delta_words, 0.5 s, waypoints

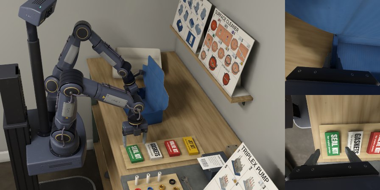R 3 1155 1361, 0 100 0, 95 0 30, 84. L 10 1222 1853, 34 93 13, 37 0 -93, 9. Base. Camera 2102, 2 54 84, 100 -4 0

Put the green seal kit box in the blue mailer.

R down 57 near 1 tipaway 0 close 3 L right 1 up 4 tipright 1 open 21 B500500500
